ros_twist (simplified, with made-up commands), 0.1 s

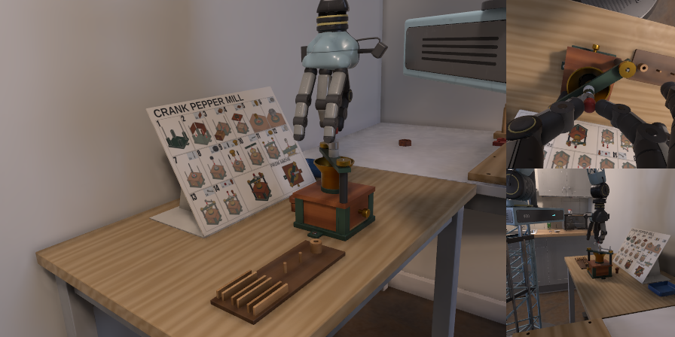R 391 283 1044, 0 -1 -100, -81 59 -1, 13, tips 0 -20 176, 30 96 176, 0 16 178, -30 96 176. Base. Camera -480 499 1212, 96 -5 -28, -7 -100 -6

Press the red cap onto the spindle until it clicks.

twist: {linear: {x: 0.000, y: 0.000, z: 0.000}, angular: {x: 0.00, y: 0.00, z: 0.00}}
gripper: {position: 0.000}
thumb: {thumb_x: 0.000, thumb_y: 0.000, thumb_z: 0.000}
index: {index_x: 0.000, index_y: 0.013, index_z: -0.004}
middle: {middle_x: 0.000, middle_y: 0.000, middle_z: 0.000}
ring: {ring_x: 0.000, ring_y: 0.000, ring_z: 0.000}
cmd_vel: {linear: {x: 0.000, y: 0.000}, angular: {z: 0.00}}
